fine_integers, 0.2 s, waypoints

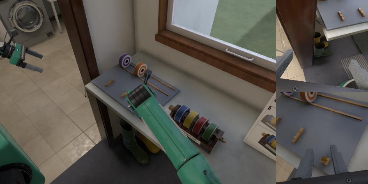R 608 -97 123, 54 44 -72, 56 -83 -9, 33. L 428 397 185, 63 -36 -68, -50 -87 0, 110. Camera 168 -473 741, 52 47 -71, 64 -76 -3
60808,-9737,12279,-25594,-7362,-9983,3250,42819,39739,18538,26155,-7032,11344,11000

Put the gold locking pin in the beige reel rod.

60346,-8974,10581,-25178,-9156,-10363,3250,42838,39723,18508,26150,-7026,11338,11000
